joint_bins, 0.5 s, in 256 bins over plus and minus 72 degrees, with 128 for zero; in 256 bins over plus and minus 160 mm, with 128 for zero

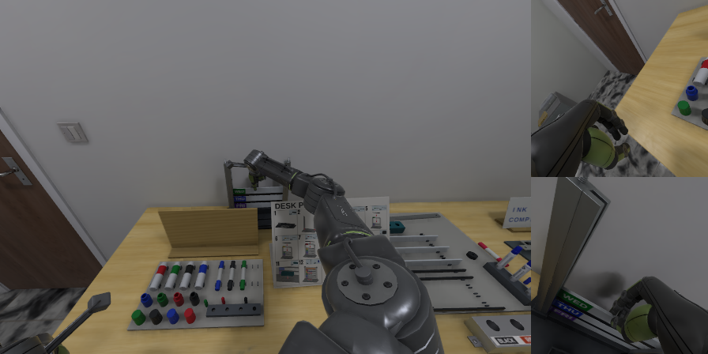R joints 61 58 -54 56 42 -65 52, 570 -617 169, 0 -3 -100, 60 -80 2, 0, tips 14 39 124, 24 51 125, 6 53 124, -10 43 56, -22 42 51. L joints 78 29 -95 115 40 -92 101, 465 79 157, 0 1 -100, -97 -23 0, 11, tips 15 -34 124, 24 -60 125, 6 -59 125, -10 -40 66, -21 -39 60. Torso joints 466. Base. Head -52 32. Camera 79 -72 677, 53 -67 -53, -79 -62 0

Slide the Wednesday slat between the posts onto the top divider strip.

128 128 128 127 129 128 127 19 120 87 153 135 155 143 130 152 143 128 128 128 128 128 128 128 128 128 128 128 128 128 28 128 128 128 128 128 128 128 128 128 128 128 128 128 128 128 128 128 128 128 128 128
